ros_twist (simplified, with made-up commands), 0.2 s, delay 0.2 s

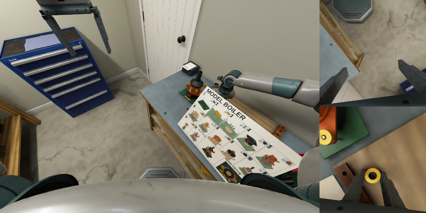R 586 -393 28, 0 0 -100, -3 -100 0, 38. L 567 275 443, 0 0 -100, -16 99 0, 128. Base. Camera 129 -1 655, 59 0 -80, 0 -100 0

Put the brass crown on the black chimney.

right_twist: {linear: {x: 0.010, y: 0.009, z: 0.104}, angular: {x: 0.00, y: 0.00, z: 0.00}}
right_gripper: {position: 0.028}
left_twist: {linear: {x: 0.000, y: 0.000, z: 0.000}, angular: {x: 0.00, y: 0.00, z: 0.00}}
left_gripper: {position: 0.128}
cmd_vel: {linear: {x: 0.000, y: 0.000}, angular: {z: 0.00}}
